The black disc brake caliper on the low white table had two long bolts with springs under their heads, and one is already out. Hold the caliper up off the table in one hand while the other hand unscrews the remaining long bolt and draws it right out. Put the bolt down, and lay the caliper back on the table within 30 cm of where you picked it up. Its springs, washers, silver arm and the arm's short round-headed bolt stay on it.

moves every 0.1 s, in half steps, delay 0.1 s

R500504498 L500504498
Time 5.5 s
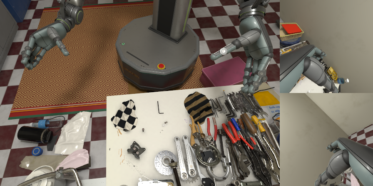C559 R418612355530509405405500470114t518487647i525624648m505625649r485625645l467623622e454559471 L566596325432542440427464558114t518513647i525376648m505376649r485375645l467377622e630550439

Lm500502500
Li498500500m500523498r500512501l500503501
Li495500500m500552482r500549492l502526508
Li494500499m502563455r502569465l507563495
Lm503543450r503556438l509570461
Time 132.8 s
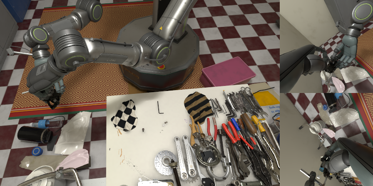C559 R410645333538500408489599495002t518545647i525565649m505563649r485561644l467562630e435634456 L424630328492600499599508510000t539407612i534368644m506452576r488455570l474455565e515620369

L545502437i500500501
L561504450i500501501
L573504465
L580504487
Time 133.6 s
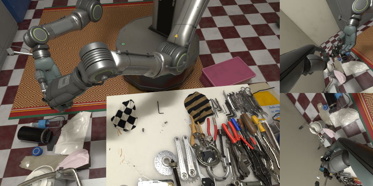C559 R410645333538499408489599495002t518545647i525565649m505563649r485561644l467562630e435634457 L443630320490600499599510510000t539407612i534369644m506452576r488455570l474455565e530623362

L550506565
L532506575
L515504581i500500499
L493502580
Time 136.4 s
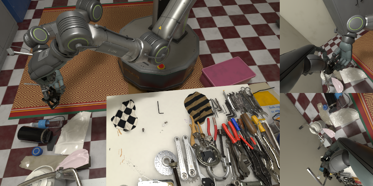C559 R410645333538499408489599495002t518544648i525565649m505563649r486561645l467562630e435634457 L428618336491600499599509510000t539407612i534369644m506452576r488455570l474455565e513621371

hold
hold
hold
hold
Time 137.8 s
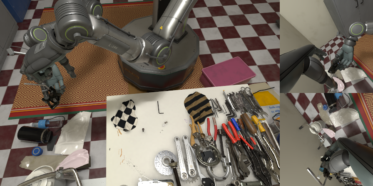C559 R410645333538499408489599495002t518544648i525565649m505563649r486561645l467562630e435634457 L430613335491600499599509510107t520506649i528375648m507386649r488453577l475455569e514618368

Lm500494500l501499501
Lt500499500i500501500m500500499l501499501
R502500500 L501506506502510500500t500496501i500504501m500504500
R504502503500498500500 L498514514506522499500t500493501i500507501m500508500
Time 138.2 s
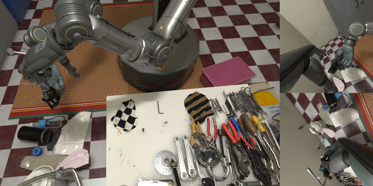C559 R410645333538499408489599495002t518544648i525565649m505563649r486561645l467562630e435634457 L430613336491600499599509510114t518512647i528378649m508376649r488452579l475454571e514618368

R505502507500494500500 L497522522508532499500t500491500i500506499m500510500
R508504513502490500500 L499526526510538499500t500490500i501505498m500510500
R512506520502484500500 L500526528512540502500t500490500m500510500
R513508524502480500500 L500526530514542504500t500490500i500505499m500510500
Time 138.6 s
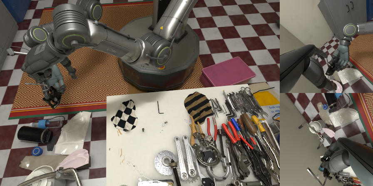C559 R411645334541500409489599495002t518544648i525565649m505563649r486561645l467562630e435634457 L429616339492600505599508494093t518500648i528389650m508388649r488452579l475454571e514617366

R516510528500474500500 L502524531515542506500t500489500i500507500m500511500
R518512533500470498500 L502524531515540508500t500489500i500510500m500511500
R521512537500468498500 L504522529517538510500t500489500i500510500m500511500
R523512541502466498500 L504522529517538512500t500490500i500510500m500510500
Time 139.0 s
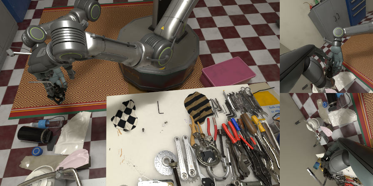C559 R414647339553500415490599494002t518544648i525565649m505563649r486561645l467562630e431634459 L429620344492599514595512472068t518486648i528399649m508403649r488452579l475454571e515616365

R524514544502462500500 L504522527518536515500t500491500i500510500m500510500
R526514544502460500500 L506522527520536519500t500491500i500511500m500510500
R527514542502460498500 L507520525519534521500t500491500i500511500m500511500
R525514542502462498500 L507518523521532523500t500491500i500511500m500507500
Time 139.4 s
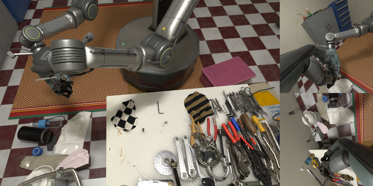C559 R418649345567501425492599493002t518544648i525565649m505563649r486561645l467562630e428634460 L429623349488597524588521457046t518476648i528410649m508414649r488452579l475454571e516616364

R525514540500464498500 L507516521521530525500t500491500i500510500m500505500
R525514540500464498500 L507516521523528527500t500497500i500505500m500504500
R524514535502466498500 L508516517523524527500t500497500i500503500
R520512533502470500500 L508516515522522529500t500496499i500502499m500503499r500500499
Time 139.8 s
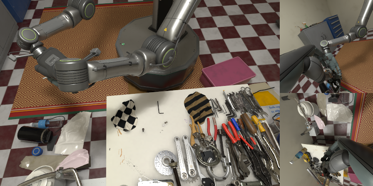C559 R422651352580500440494600493002t518544648i525565649m505563649r486561645l467562630e425632460 L430625353481591536576537446025t518466648i528423649m507423649r488452579l475454571e518617363

R519510527502474500500 L509516511522518531500t499500500i500501500m500501500
R515508522500478500500 L509516509524516533500t500499500
R514506518500484500500 L509514505524512535500t500495499i499503500m500502499r500500499l500499499
R508506513500488500500 L508514501524510535500t500499500i500501500m500499500r500500501l500499500
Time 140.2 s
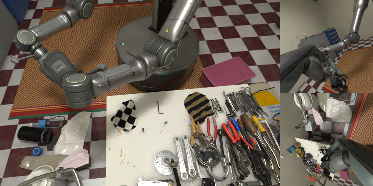C559 R426653357588501453495600492002t518544648i525565649m505563649r486561645l467562630e424631459 L430627356472582550562555444022t518465648i528424649m507425649r488452578l475454571e520618363

L509514495523506537500t500501500i500499500r500500501
L507514493523504537500l500500501
L508516489523500537500i500499500
L508516485521496537500
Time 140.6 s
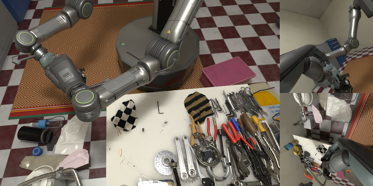C559 R427653359590501457496600492002t518544648i525565649m505563649r486561645l467562630e423630459 L431629356459568561546573449021t518464648i528424649m508424649r488452579l475453571e522619362

R502500500m500491496 L508514485516494528500
L505510491510496517500
hold
Rm501492496
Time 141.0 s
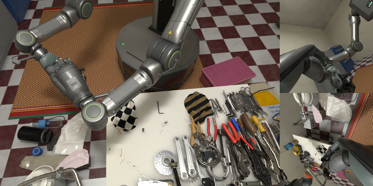C559 R427653359591501458496600492001t518544648i525565649m504563649r486561645l467562630e423630459 L431630354448554566534584458022t518464648i528424649m508424649r488452579l475453571e523620362

hold
R502500500
hold
L496504503502502500500
L487510506502506498500
L480516512503508496500
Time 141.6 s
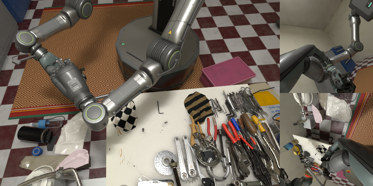C559 R427653359591501458496600492001t518544648i525565649m504563649r486561645l467562630e423630459 L431630354447553567533585459022t518464648i528424649m508424649r488452579l475453571e522619362

L478518513503510496500
L480516515
L486516516
L488514517
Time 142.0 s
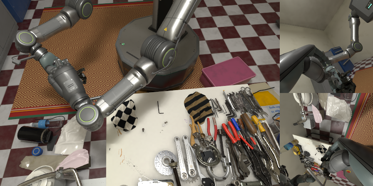C559 R427653359591501458496600492001t518544648i525565649m504563649r486561645l467562630e423630459 L428633356451553570533585459022t518464648i528424649m508424649r488452579l475453571e517615362

L490514517
L492510513
hold
hold
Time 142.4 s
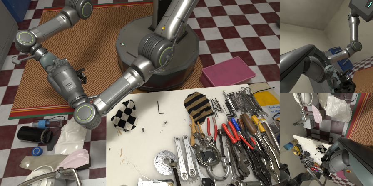C559 R427653359591501458496600492001t518544648i525565649m504563649r486561645l467562630e423630459 L426635359452553570533585458022t518464648i528424649m508424649r488452579l475453571e515615363

hold
Lm500501500
Lt500497500i500504500m500504500
Lt500496500m500505500
Li500505500m500505500
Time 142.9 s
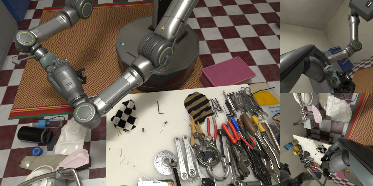C559 R427653359591501458496600492001t518544648i525565649m504563649r486561645l467562630e423630459 L426635359452553570533585458016t518462648i528427649m508428649r488452579l475453571e515615363

Lt500497500i500505500m500505500
Lt500497500i500505500m500505500
Lt500497500i500505500m500505500
Lt500497500i500505500m500505500
